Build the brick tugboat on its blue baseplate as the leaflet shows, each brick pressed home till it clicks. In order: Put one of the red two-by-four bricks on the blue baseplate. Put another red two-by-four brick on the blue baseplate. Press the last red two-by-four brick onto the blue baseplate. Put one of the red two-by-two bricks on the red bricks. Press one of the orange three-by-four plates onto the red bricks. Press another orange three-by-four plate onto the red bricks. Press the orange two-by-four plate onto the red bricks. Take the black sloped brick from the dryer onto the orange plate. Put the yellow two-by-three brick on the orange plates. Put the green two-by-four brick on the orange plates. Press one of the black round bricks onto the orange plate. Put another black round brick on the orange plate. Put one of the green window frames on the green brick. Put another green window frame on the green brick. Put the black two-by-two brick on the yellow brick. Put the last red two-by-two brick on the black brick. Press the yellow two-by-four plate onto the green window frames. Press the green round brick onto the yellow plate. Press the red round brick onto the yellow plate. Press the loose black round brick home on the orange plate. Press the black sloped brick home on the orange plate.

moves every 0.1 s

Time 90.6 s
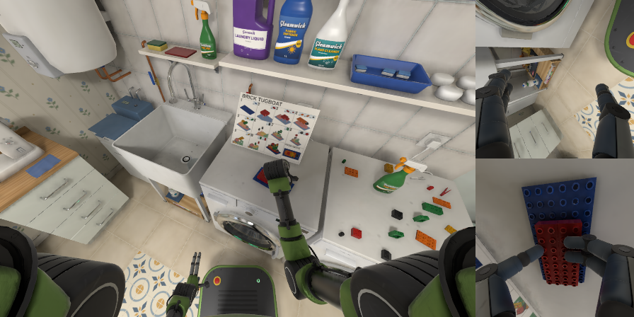C552 R550683359508599513443515419027t500476629i512520627m488520627e553660259 L446774274500569572500572431126t500575645i512426647m488426647e440651200 E500552

R502517500i500507507m500506506
R502513501i500508508m500508507
R502507501m500509508
R502502501i500510509m500510508
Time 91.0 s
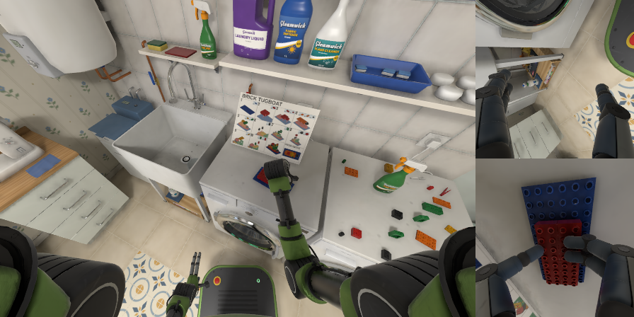C552 R551682359507599512443514419028t500476629i512521628m488521628e553660260 L446774274500569572500572431126t500575645i512426647m488426647e440651200 E500552

R501498500
R501497499i500509507m500509506
R500496498m500508505
R500494498
